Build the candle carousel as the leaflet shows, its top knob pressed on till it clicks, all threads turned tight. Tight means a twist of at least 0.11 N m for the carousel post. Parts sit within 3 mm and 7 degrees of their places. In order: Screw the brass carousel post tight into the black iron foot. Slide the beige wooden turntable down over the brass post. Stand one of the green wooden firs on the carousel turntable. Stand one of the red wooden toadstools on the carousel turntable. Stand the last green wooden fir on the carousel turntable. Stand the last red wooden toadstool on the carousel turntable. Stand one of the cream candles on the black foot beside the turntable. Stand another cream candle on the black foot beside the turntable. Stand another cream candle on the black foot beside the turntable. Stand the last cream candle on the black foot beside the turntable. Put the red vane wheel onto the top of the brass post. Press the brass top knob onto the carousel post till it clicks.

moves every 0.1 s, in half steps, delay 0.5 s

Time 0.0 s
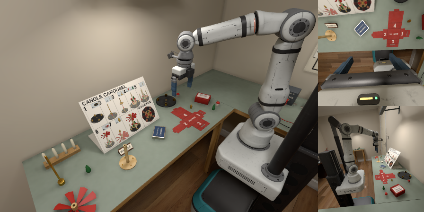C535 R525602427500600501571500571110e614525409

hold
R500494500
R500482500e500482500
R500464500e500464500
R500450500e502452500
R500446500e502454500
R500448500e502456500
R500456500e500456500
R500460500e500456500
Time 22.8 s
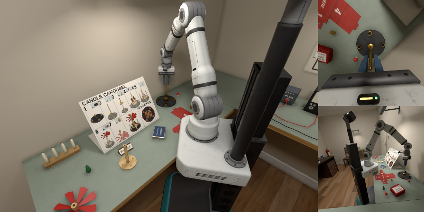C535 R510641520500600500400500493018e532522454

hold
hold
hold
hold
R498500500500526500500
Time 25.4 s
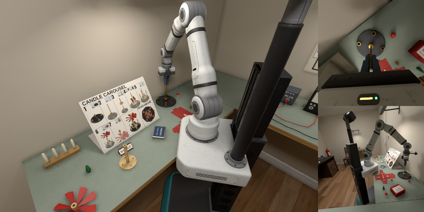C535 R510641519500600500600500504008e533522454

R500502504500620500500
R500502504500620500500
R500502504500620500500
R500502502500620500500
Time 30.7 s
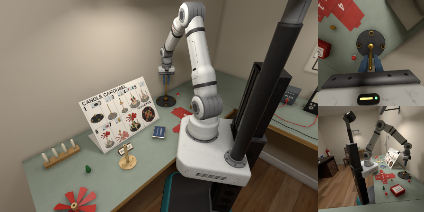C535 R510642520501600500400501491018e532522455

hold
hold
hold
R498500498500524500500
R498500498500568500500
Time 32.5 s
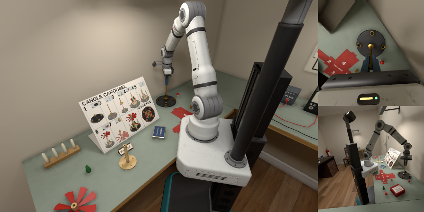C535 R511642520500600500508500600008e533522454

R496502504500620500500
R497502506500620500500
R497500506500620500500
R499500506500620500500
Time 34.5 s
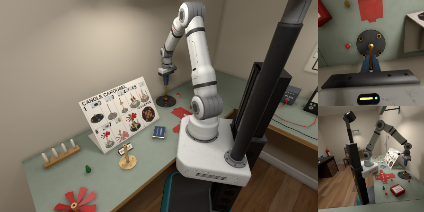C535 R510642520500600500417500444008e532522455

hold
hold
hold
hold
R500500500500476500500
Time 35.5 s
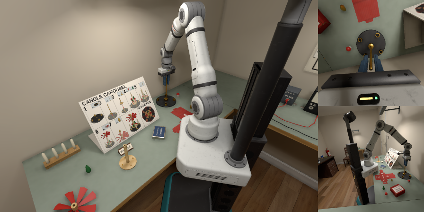C535 R510642520500600500416500445018e532522455

R500500500500382500500
R500500500500382500500
R500500500498382500500
R500498500498382500500
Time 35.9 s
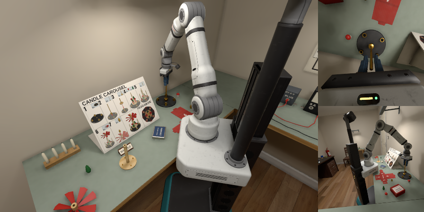C535 R510642520501600500472500404018e532522455

R500500500500382500500
R500500500500382500500
R500500498500382500500
R500500500500382500500
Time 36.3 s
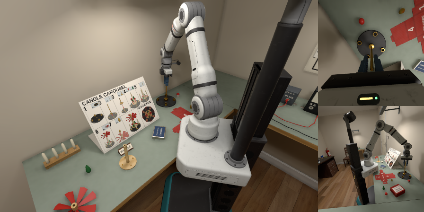C535 R510642520501600501552500415018e532522455

R500500500500382500500
R500498500500382500500
R500500500500382500500
R500500500500382500500
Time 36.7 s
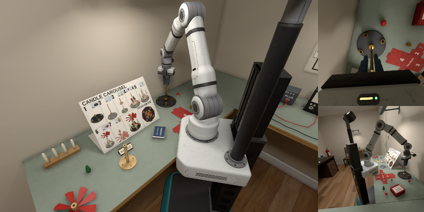C535 R510642520501600500598499481018e532522455

R500500500500382500500
R500498500500382500500
R502500500500382500500
R502500500500382500500
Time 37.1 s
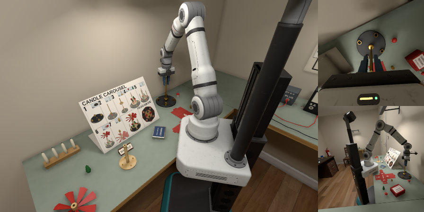C535 R510642520500600500580500559018e532522454

R500500500500382500500
R500500500500382500500
R500500500500382500500
R500500500500382500500
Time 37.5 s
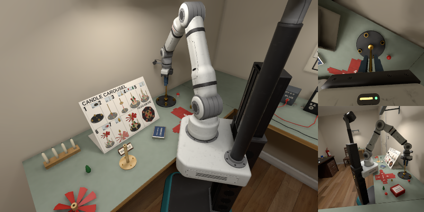C535 R510642520500600500511500599018e532522455

R500498500500382500500
R500498500500382500500
R500500500500408500500
R500500500500452500500
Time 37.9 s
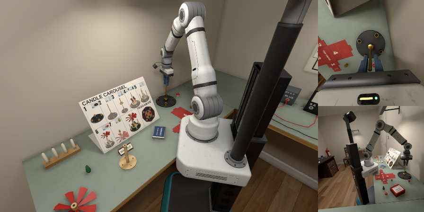C535 R510642520500600500434500575018e532522455

hold
hold
R500500500
R500500500500500500483
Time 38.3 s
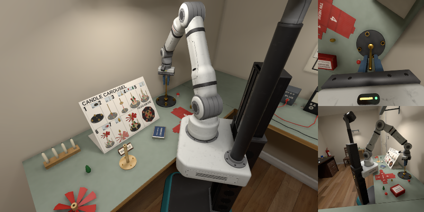C535 R510642520500600500400500503018e532522455

hold
hold
hold
hold
hold
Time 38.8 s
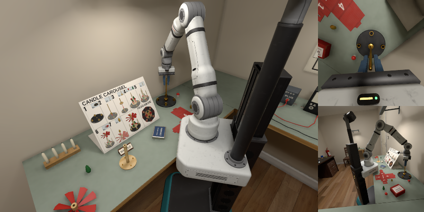C535 R510642520500600500400500491018e532522455

R498500500500526500500
R498500500500568500500
R498500500500604500500
R498500500500618500500
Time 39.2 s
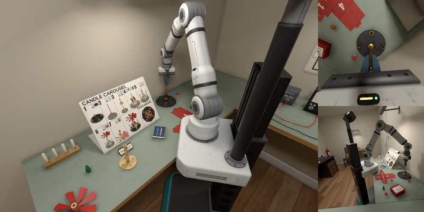C535 R510642520500600500400500491008e532522455

R498500500500620500500
R496500500500618500500
R496500500500618500500
R496500500500620500500
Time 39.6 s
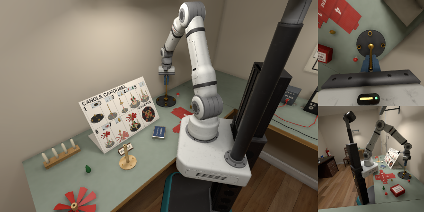C535 R510642520500600500402500520008e532522455

R496500502500620500500
R494500503500620498500
R494500503500620498500
R496500502500620500500
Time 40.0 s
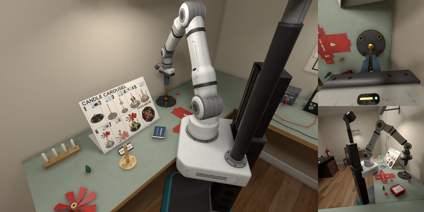C535 R511642520500600500448500586008e533522455

R496502502500618500500
R496500504500618500500
R496500504500620500500
R496500504500620500500
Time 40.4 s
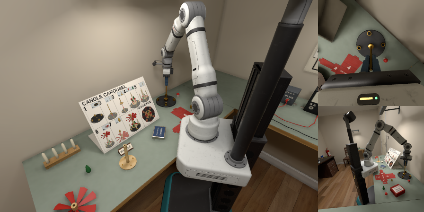C535 R511642520500600500529500596008e532522455

R497500506500620500500
R497500506500620500500
R499500506500620500500
R499500506500618500500
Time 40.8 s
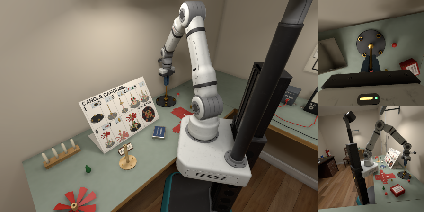C535 R510642520500600500590500544008e532522454

R499500506500618500500
R500500504500620500500
R500500504500620500500
R500500504500620500500
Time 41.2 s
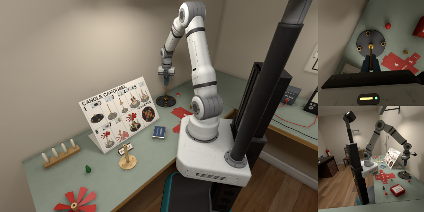C535 R510642520500600500593500463008e532522454

R500500504500620500500
R500500502500620500500
R500500502500618500500
R500502502500618500500
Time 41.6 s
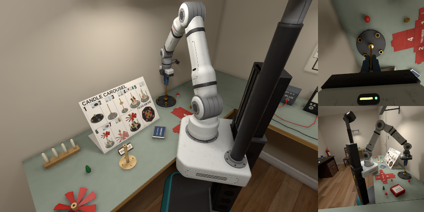C535 R510642520500600500536500407008e532522455

R500500502500594500500
R500500500500550500500
hold
hold
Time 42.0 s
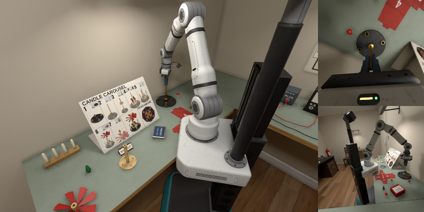C535 R510642520500600500455500411008e532522455

hold
R500500500500500500510
hold
hold
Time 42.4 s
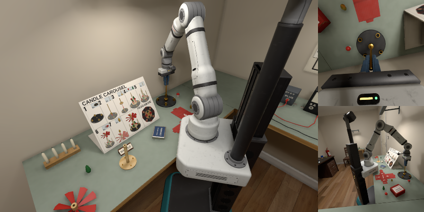C535 R510642520500600500416500446008e532522455

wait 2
R500500500
R500500500500476500500
R500500500500434500500
R500500500500400500500
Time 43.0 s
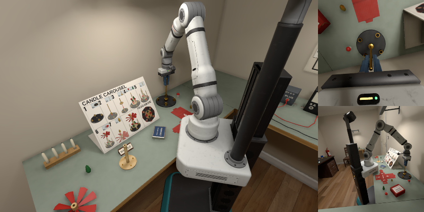C535 R510642520500600500416500446018e532522455

R500500500500386500500
R500500500500386500500
R500500500500386500500
R500500500500386500500
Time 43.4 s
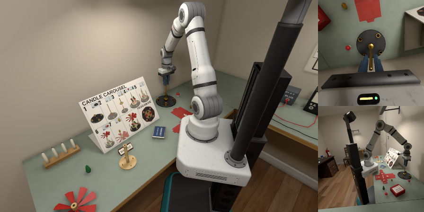C535 R510642520500600500428500430018e532522455

R500500500500386500500
R500500500500386500500
R500498500500386500500
R500498500500386500500
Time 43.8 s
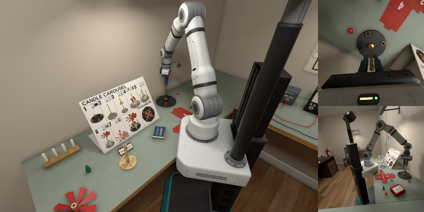C535 R510642520500600500499500400018e532522455

R500500500498386500500
R500500500498386500500
R500500500500384500500
R500500500500384500500
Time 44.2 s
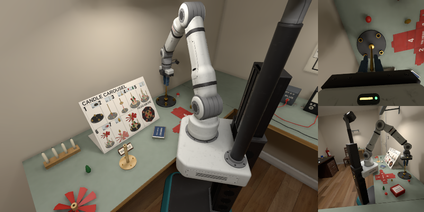C535 R510642520500600501572500430018e532522455

R500500500500386500500
R500500500500386500500
R500500500500386500500
R500500500500410500500
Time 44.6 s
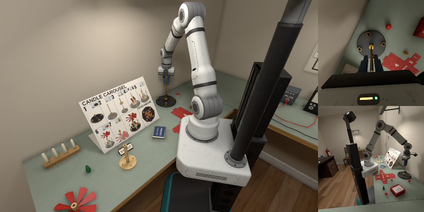C535 R510642520500600500600500503018e532522455

R500500500500452500500
hold
hold
hold
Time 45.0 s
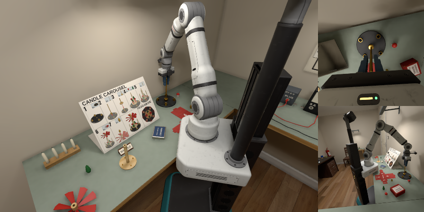C535 R510642520500600500567500574018e532522455

R500500500500500500483
hold
hold
hold
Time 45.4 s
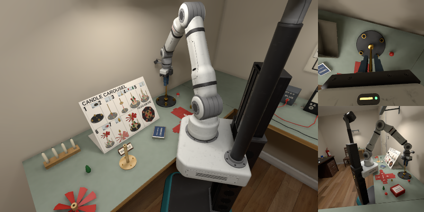C535 R510643520500600500550500587018e532522455

hold
hold
R500500502500524500500
R500500502500568500500
R500502500500600500500
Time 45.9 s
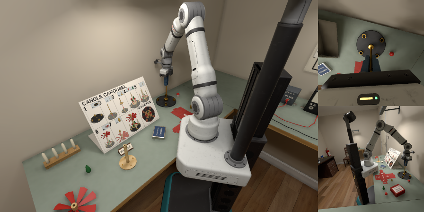C535 R510643520500600500550500587008e532522455

R500504500500612500500
R500504500500614500500
R500506500500616500500
R500506500500616500500
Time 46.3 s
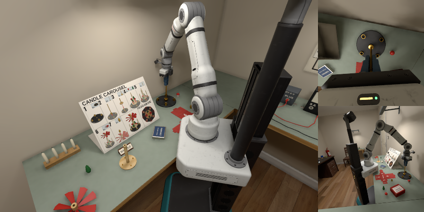C535 R510643520500600500566500575008e532522455

R498506500500614500500
R498506500500614500500
R498506500500614500500
R496506500500614500500
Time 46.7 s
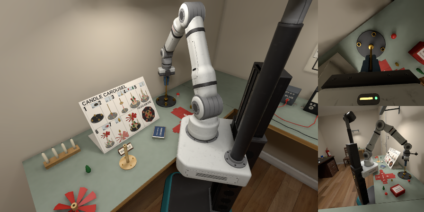C535 R510643520500600500600500505008e532522455

R496506500500614500500
R496506500500616500500
R496506502500616500500
R496504502500616500500
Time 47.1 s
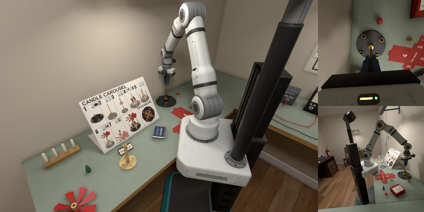C535 R511643520500600500573500432008e532522455

R496504502500616500500
R498504502500614500500
R500504502500614500500
R500504502500592500500
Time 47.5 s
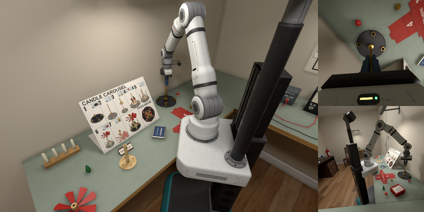C535 R510643520500600500502500400008e532522455

R500504502500548500500
R500504500500514500500
hold
hold
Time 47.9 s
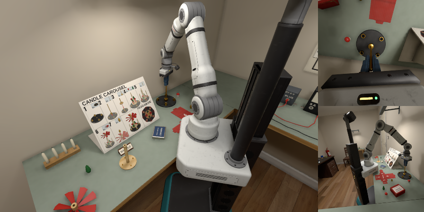C535 R510643520500600500429500429008e532522455

R500504500500500500533
hold
hold
hold
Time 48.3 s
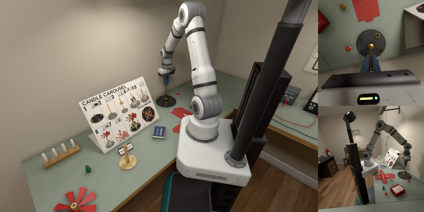C535 R510643520500600501416500446008e532522455

hold
hold
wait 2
R500490500
R500474500
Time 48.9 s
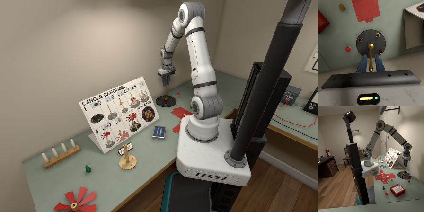C535 R510643520500600500416500446032e532523455

R499456494500498500500
R498448484500496500500
R496454460500488500500
R493468430498480500500
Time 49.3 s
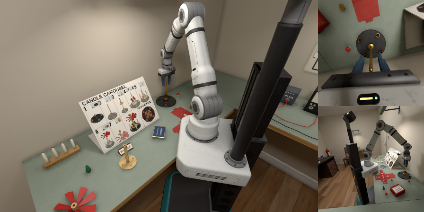C535 R510643520500600500416500446041e532522455

R490478401498472500500
R488482381500466500500
R483484371500460500500
R476488368500458500500
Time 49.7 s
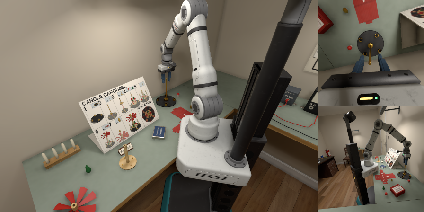C535 R510634517500600501418500443041e534518448

R469496371498460500500
R461502371498460500500
R453506372498458500500
R447510375498458500500
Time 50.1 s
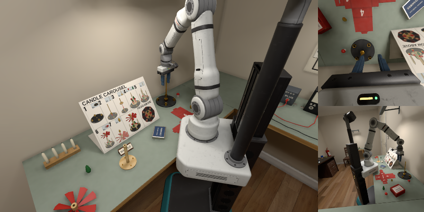C535 R507630494500600501433501425041e537511430

R443514377498460500500
R439518380498460500500
R437520380498458500500
R437520380498458500500
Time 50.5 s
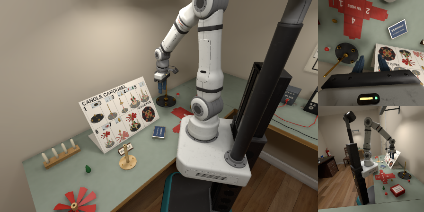C535 R499630468500600501458501409041e541508415

R437520380498460500500
R437520380498460500500
R435520380498460502500
R435520378498460502500
